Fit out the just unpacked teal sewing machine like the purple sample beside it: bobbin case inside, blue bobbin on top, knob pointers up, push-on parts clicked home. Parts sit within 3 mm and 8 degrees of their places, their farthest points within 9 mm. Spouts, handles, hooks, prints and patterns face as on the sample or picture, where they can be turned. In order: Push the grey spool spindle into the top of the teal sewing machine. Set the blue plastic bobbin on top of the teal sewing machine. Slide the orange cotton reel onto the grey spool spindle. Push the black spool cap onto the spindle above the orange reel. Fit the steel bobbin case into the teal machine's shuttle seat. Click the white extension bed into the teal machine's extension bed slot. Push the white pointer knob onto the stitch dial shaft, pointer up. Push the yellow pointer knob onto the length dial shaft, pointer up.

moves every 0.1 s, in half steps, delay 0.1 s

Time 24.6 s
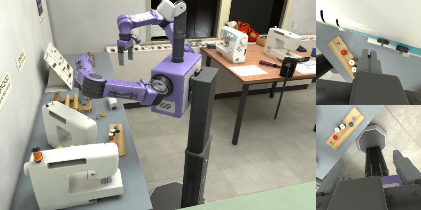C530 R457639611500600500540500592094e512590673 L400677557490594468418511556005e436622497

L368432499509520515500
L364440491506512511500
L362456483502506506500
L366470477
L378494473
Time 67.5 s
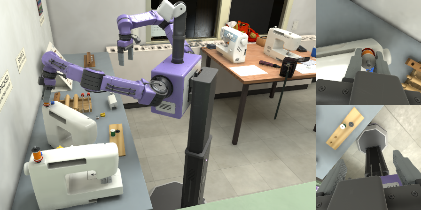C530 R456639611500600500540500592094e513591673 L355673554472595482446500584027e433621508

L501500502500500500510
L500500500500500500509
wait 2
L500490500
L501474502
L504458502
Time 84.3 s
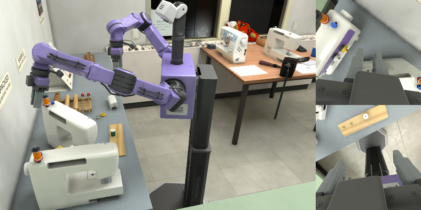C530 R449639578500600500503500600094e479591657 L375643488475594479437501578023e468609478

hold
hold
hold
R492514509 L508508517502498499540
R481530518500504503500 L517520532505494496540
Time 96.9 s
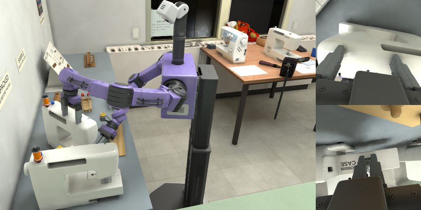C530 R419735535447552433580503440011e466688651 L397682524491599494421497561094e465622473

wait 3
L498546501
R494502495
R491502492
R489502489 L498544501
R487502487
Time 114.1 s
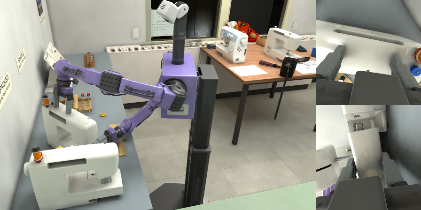C530 R418734535426521436513598518052e502715641 L379681544486597480420501560094e452622503

hold
R492502499 L497548500
R490502500499500498500
R487504500 L497546500
R483504498
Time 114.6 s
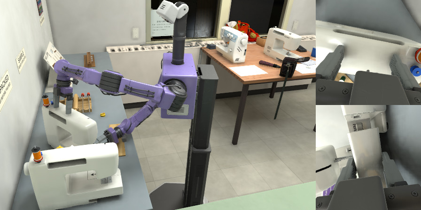C530 R418735535426521436513598518052e502715641 L379681544486597479420502560094e452622504

R482502499
R481502502
R484502505
R484502505
R485502507
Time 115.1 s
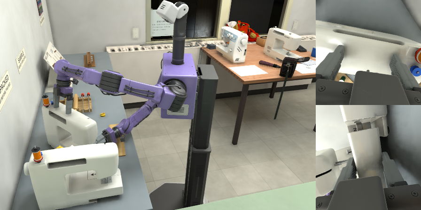C530 R415735535426521436513598517052e500714641 L379681544486597479420502560094e452622504

R485502507
R485502507
R483502508499502498500
R483502508
R483502508
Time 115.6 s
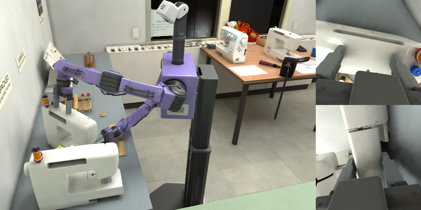C530 R413735537426521436513598517052e499714641 L379681544486597479420502560094e452622504

R486504508
hold
R494504499500500500500
L496546498
hold
hold
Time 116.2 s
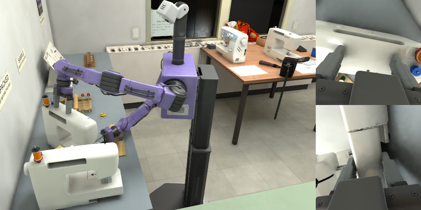C530 R413735537426521436513598517052e499714642 L379681544486597479420501560094e452622504

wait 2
R493502501502502499500
R490502503
R486502505
R483502508
R480502510
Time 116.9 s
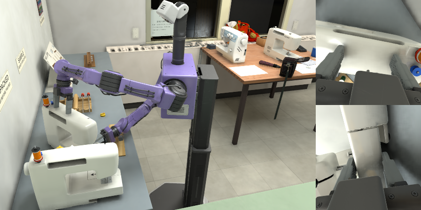C530 R413735537426521436513598518052e498713642 L379681544486597480420502560094e452622504

R475504514
R472504516
R469504519500504500500
R465504520
hold
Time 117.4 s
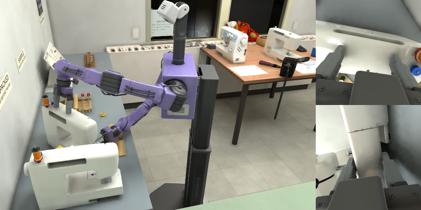C530 R413735537427521435513598517052e497713643 L379681544486597480420501560093e452622504

hold
R493504501499500498500 L496548498
R491504502500504500500
hold
R491504502
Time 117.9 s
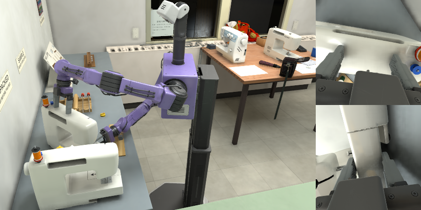C530 R412735538428521434513598517052e497713643 L379681544486597480420501560094e452622504

hold
R490504500 L496548498
R494504499500500500500
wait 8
R496504498500500500510
R496504498500500500506 L498548497
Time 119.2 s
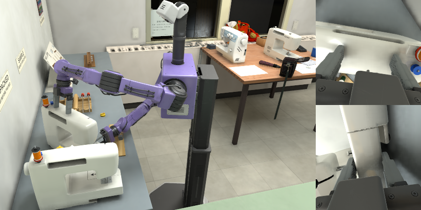C530 R412735538428521434513598517052e497713643 L379681544486597479420502560094e452622504

hold
hold
R498502504502502499500
R508500517502506499500
R516498528
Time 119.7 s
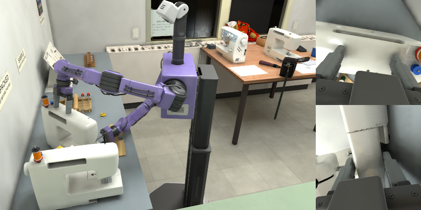C530 R413735538427521435513598518058e498713643 L379681544486597479420502560094e452622503

R524496534
R519486538
R508472539498500501500
R494452548499494506500
R480432566499484516500
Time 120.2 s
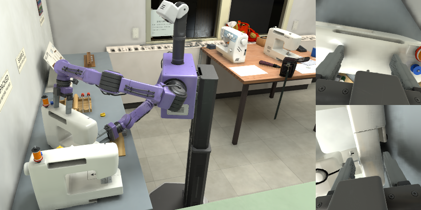C530 R417732546426521436513598517058e501713650 L379681544486597479420502560094e452622503

R474422584501474524468
R472420600502468529500
R473424612506466534500
R475432621509466534500
R477440627513466536500
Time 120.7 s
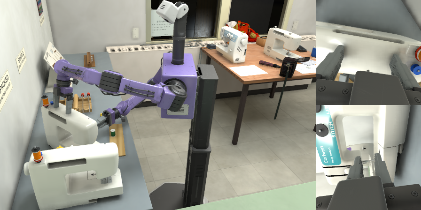C530 R413716564436510424493598519026e495703672 L379681544486597479420502560094e452622503

R478450628517466535500
R482458630523468536500
R484466629526470533500
R485474631530472532500
R487480629533474530500
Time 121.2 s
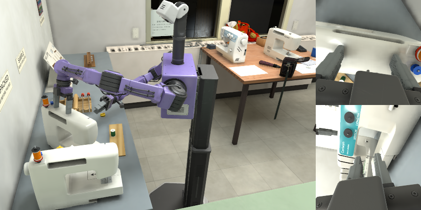C530 R410706590452508413465590527026e498688691 L379681544486597479420502560094e452622503

R485484628535474529500
R488490625538476526500
R489494623538478523500
R490498621542478521500
R489502620543478520500
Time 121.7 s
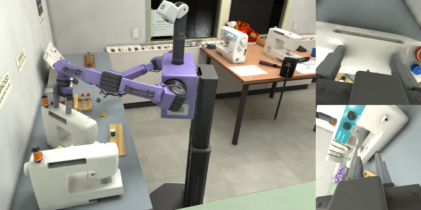C530 R409703615464522409444572540026e501674701 L379681544486597479420502560094e452622503

R491506619543480517500
R491508616545480516500
R491510613545482513500
R492512610547480512500
R493514609547482509500e502476506
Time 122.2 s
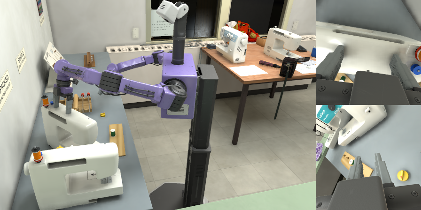C530 R409704639472545415430551550026e503663705 L379681544486597479420502560094e452622503

R495516608549480508500
R497516606548482506500
R495518605548480506500
R496520602548480503500
R494520601548480503500
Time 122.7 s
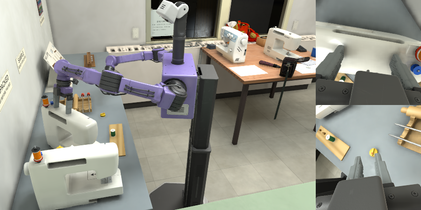C530 R409706661479569430421530553026e503659706 L379681544486597479420502561094e452622503

R496522599548480500500
R496522599548480500500
R498524598549480498500
R498526598549480498500
R499526597548478496500
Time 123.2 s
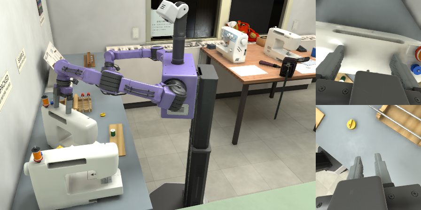C530 R409710681486587454413512548026e500656706 L379681544486597479420502561094e452622503

R498528598548478496500
R498530595546478494500e481504492
R498534595548478493500e481504492
R500538594547478492500
R500540591547476492500
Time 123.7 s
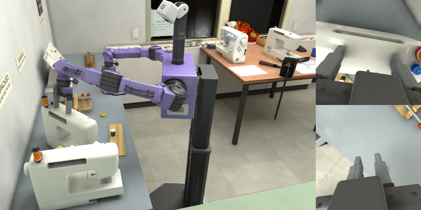C530 R410716701494598482407501537026e496655705 L379681544486597479420502561094e452622503

R499544587545476490500
R500550581545476490500
R499556574543476490500
R499560561540478489500
R499560544533482490500
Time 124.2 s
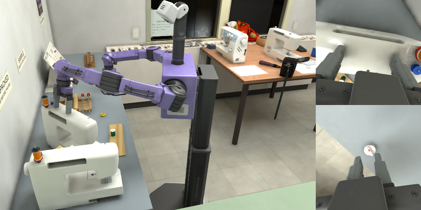C530 R411725718501599511402499522026e492656703 L379681544486597479420502561094e452622503

R496556528524486492500
R495546514515492496500
R495534506
R496520501
hold
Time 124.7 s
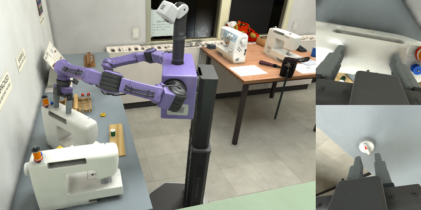C530 R412734724504597524401500514026e489659701 L379681544486597479420502561094e452622503

hold
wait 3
R493502498
R492502496
R491502495
hold
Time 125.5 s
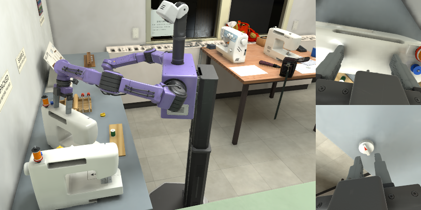C530 R411735724503597525401500514026e489659700 L379681544486597479420502561094e452622503

hold
hold
R496506498500494500500
R499508498500488500500
R501514502502478499500
R501520502502474499500
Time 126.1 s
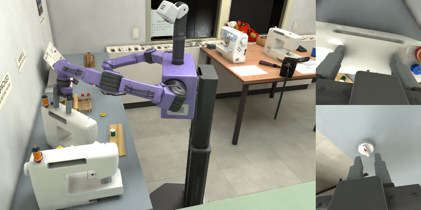C530 R411735723502597525401500511026e489659700 L379681544486597479420502561094e452622503

R500532503502476499500
R498540501499482498500
R497540502
R496534501
R496524501
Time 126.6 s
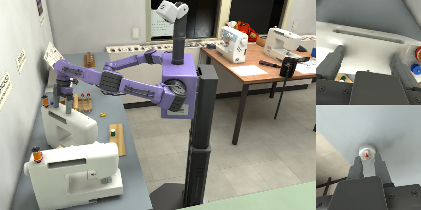C530 R412742724500597525400500498026e490661700 L379681544486597479420502561094e452622503

hold
hold
hold
R496502498502500499474
hold
R496504498
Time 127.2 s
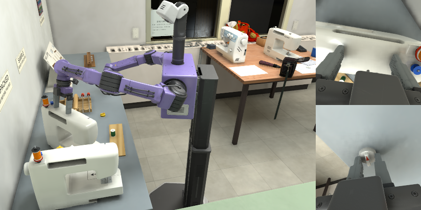C530 R412744725500597525400500497017e490662700 L379681544486597479420502561093e452622503

R496504498500500500500
hold
hold
hold
R496486498
R495466496500500500500
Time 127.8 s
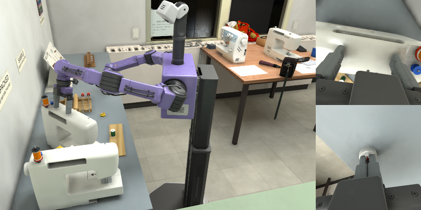C530 R412744725499597525400500497006e490662700 L379681544486597479420502561094e452622503

R497436490492496506500
R506416478483492511500
R518406458471486515500
R531404438463484518500
R539410419459482519500
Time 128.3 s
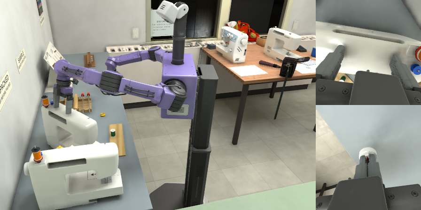C530 R414730721492599515400493493006e497656704 L379681544486597479420502561094e452622503

R546416406456482519500
R549426394455482517500
R553432386453482514500
R552438378451482512500
R552442371450484511500
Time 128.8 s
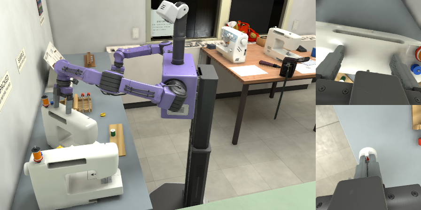C530 R424714702480597485404477485006e515648710 L379681544486597479420502561094e452622503

R550446365450486511500e563470499
R546450360451486508500e553472497
R541452354449488506500
R538456349448490502500
R531460347449492499500
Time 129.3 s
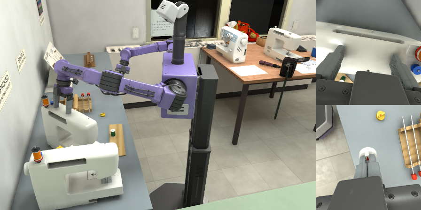C530 R434704676476585453407466486006e528642710 L379681544486597479420502561094e452622503

R524464345450496498500
R515468344454498496500
R504470342454502493500
R494474342455504492500
R484478343456508489500
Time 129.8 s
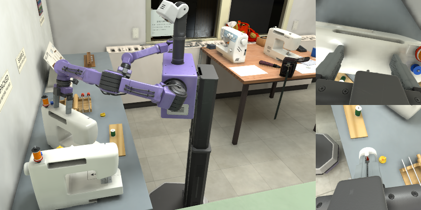C530 R439697646479566428407464495006e529643710 L379681544486597479420502561094e452622503

R474484346459512489500
R465486347462516487500
R455490350463520485500e412542487
R444492353465522484500e402548482
R435496358468526485500e398556473
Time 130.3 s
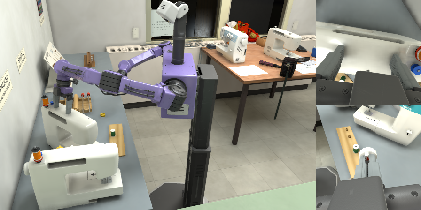C530 R434694617476547415405473512006e515648710 L379681544486597479420502561094e452622503

R425498361469528486500e389554462
R419500366471532485500
R413502368473534485500
R408502371476536486500
R406502373477536487500e348426408
